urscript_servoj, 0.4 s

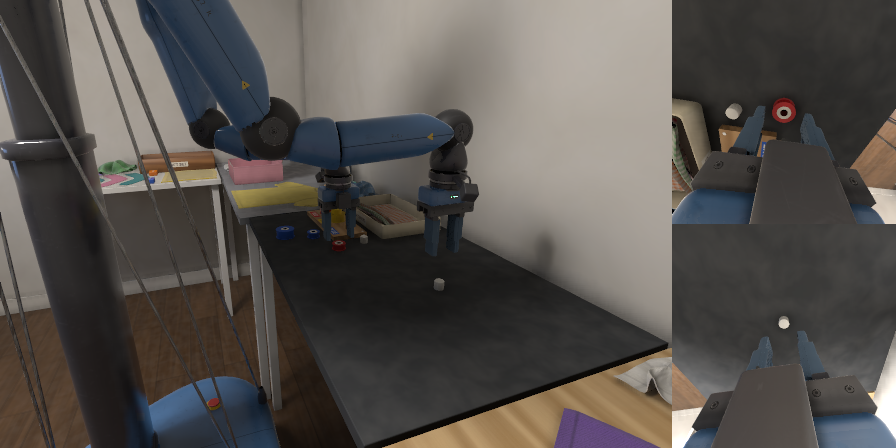R joints 4 21 73 0 -94 -94, 563 -253 863, 0 0 -100, 100 0 0, 38. L joints -28 9 80 0 -90 -62, 446 22 812, 0 0 -100, -100 0 0, 53. Torso joints 762. Base. Camera 135 -847 1151, 31 89 -32, 94 -33 -1
servoj([0.0776, 0.3652, 1.2776, 0.0023, -1.6381, -1.6466]) # right
rq_move(152) # right
servoj([-0.4884, 0.1649, 1.4010, -0.0035, -1.5666, -1.0788]) # left
rq_move(112) # left
set_torso([0.762])
set_base([0.000, 0.000, 0.0000])

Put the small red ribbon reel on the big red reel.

servoj([-0.4866, 0.1700, 1.3439, -0.0036, -1.5142, -1.0804]) # left
set_base([0.000, 0.000, -0.0001])
